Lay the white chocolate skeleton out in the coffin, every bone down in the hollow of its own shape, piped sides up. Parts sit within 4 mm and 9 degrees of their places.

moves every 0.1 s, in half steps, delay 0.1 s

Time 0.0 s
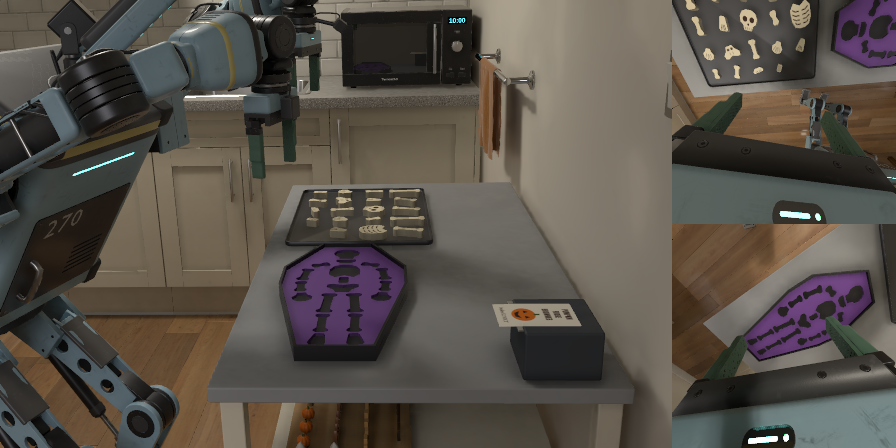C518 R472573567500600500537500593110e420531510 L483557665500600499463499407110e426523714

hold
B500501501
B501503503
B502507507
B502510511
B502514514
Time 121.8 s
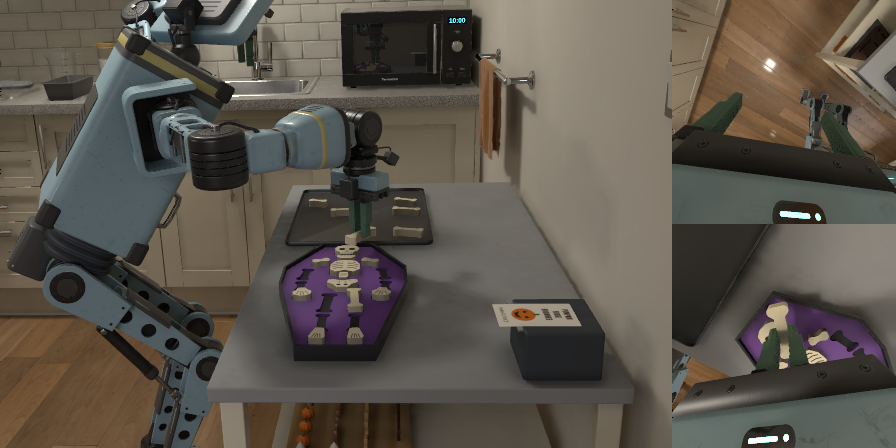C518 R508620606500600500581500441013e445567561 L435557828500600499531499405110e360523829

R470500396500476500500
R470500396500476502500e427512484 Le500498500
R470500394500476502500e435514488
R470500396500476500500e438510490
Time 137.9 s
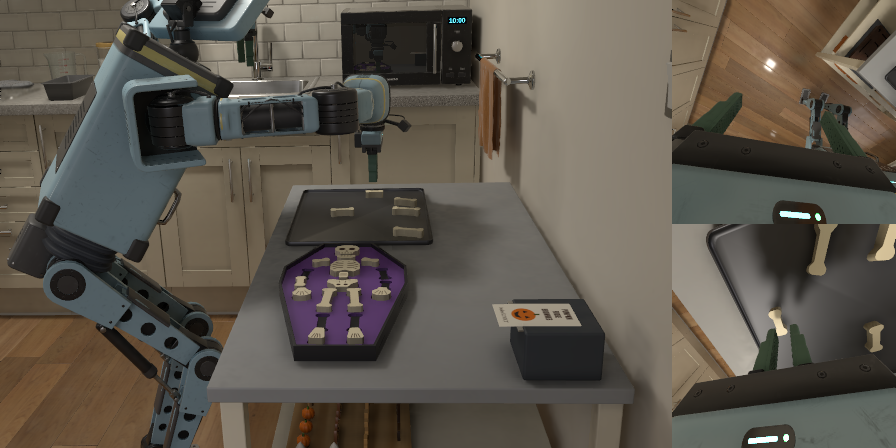C518 R522623725500600500493500400018e499564651 L435557828500600500531499405110e360522829

hold
hold
R502500500500500498500
hold
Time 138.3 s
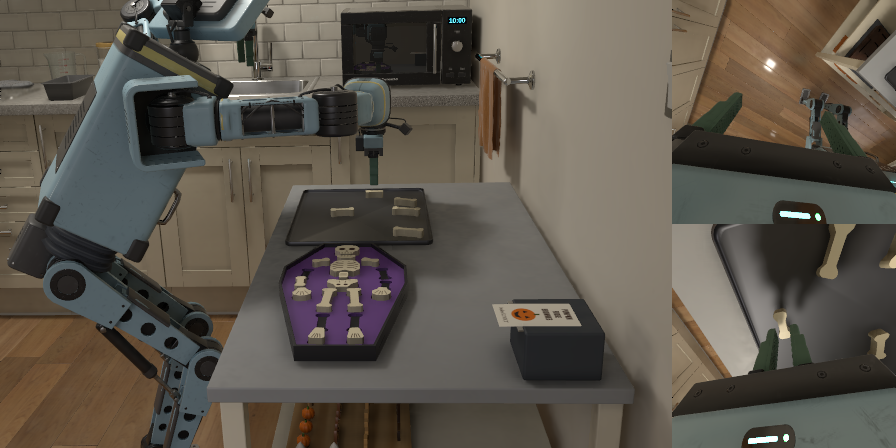C518 R522624725500600500496500400018e499565651 L435557827500600499531499405110e360522829

R500500500
R500506500500500500505
R502516502
R502526502
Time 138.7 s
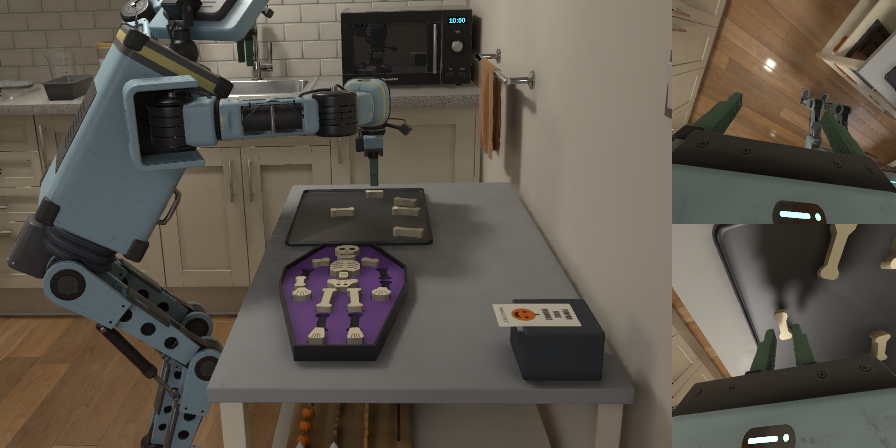C518 R523625726501600500496500400023e499566652 L435557827500600499531499405110e360522829

R500528502
R500524500
R500516500
R500510500
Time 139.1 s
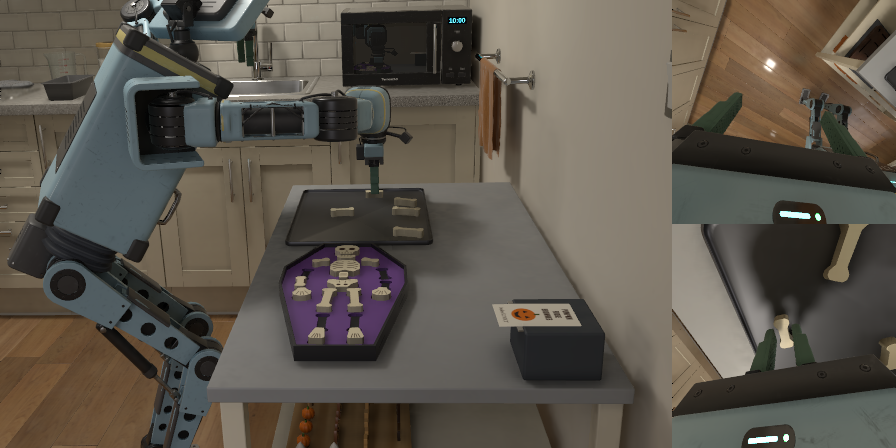C518 R523630726500600500496500400023e499568652 L435557828500600499531499405110e360522829

hold
hold
hold
R500500500500500500487
hold
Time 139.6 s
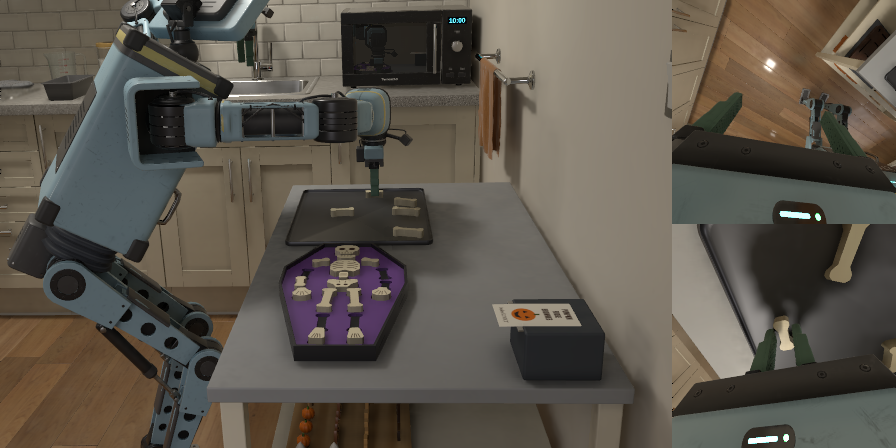C518 R523631726500600500496500400022e499568652 L435557828500600499531499405110e360522829

hold
hold
R500492500
R500478500500500500496
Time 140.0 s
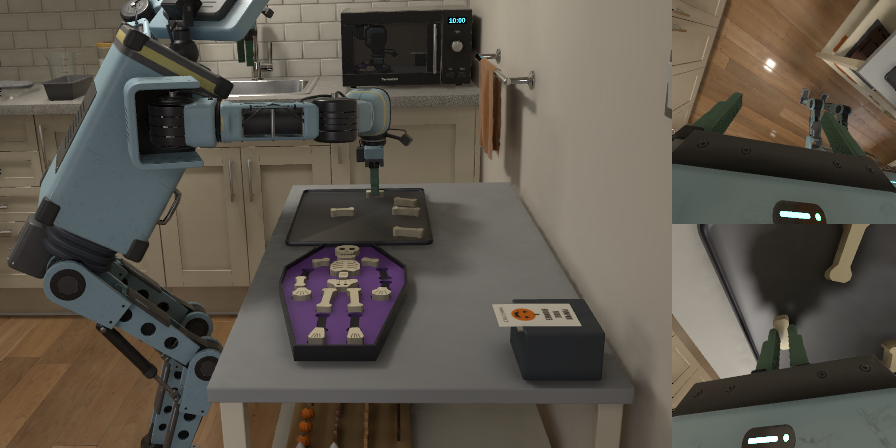C518 R523631726500600500496500400013e499568652 L435557828500600499531499405110e360522829

R499462490500496500500
R498454472500488500500
R499456444500480502500
R499472416500476502500
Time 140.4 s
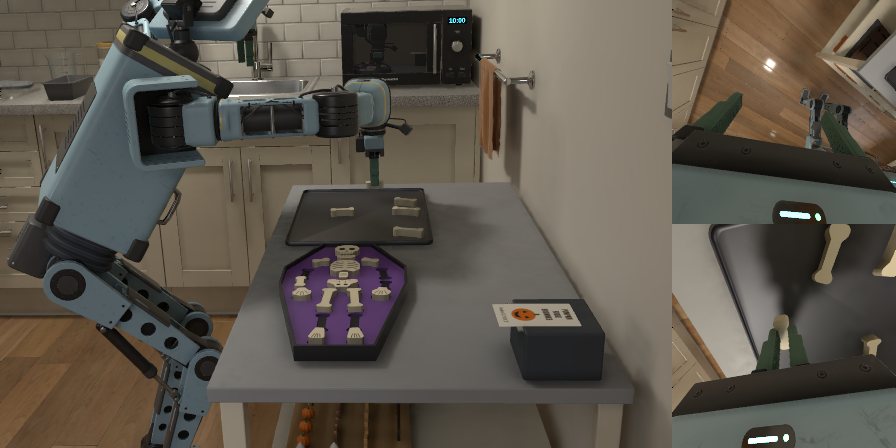C518 R522623722501600500502500400013e499565649 L435557828500600499531499405110e360522829

R498486398500474500500e498486396
R496496392500472500500e492488395
R496498390500472502500
R498500390500472502500
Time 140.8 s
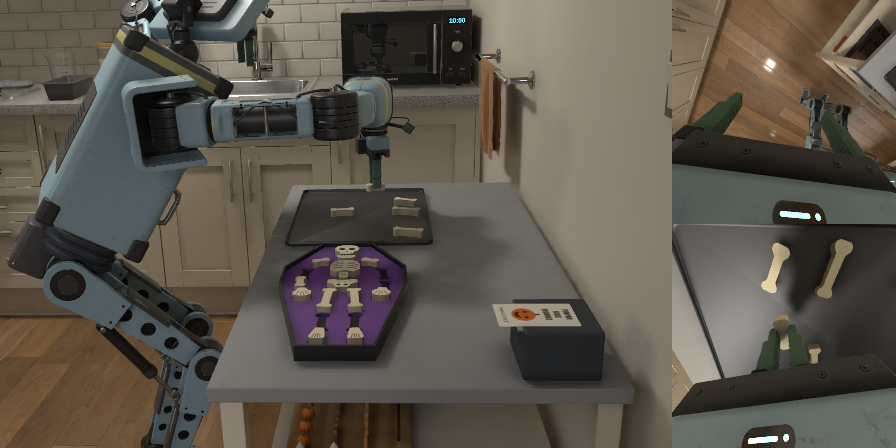C518 R522620697501600501524500403013e498562622 L435557828500600499531499405110e360522829

R498500390498472502500
R496500390498472502500
R496500390500472500500
R496500390500472500500
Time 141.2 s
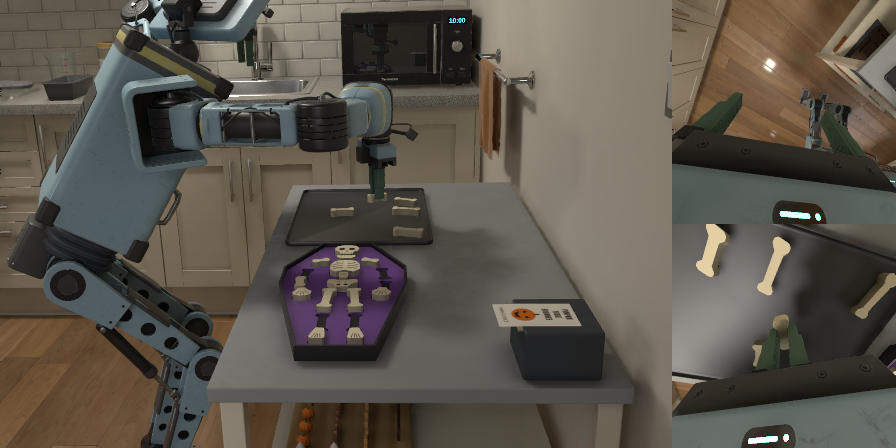C518 R522620673500600501544500410013e490563601 L435557828500600499531499405110e360522829

R496500390498474500500
R498500392498474500500e446498425
R498500392500472502500e442496429
R496500390500472502500
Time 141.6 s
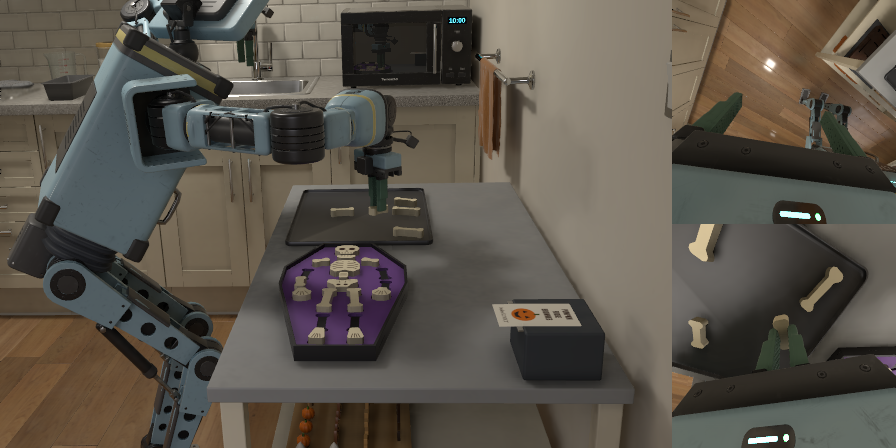C518 R521620652500600500559500420013e482563588 L435557828500600499531499405110e360522829

R496502390500472500500
R498500390500472500500
R498500390498472500500
R496500390498472500500
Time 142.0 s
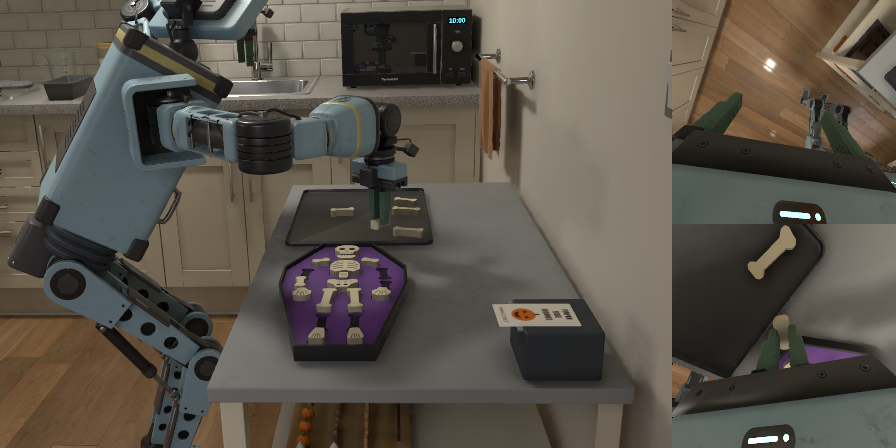C518 R521620625500600500577500436013e464564572 L435557828500600499531499405110e360521829

R496500392500472500500
R496500392500472500500
R496500390500472500500
R496500390498472502500
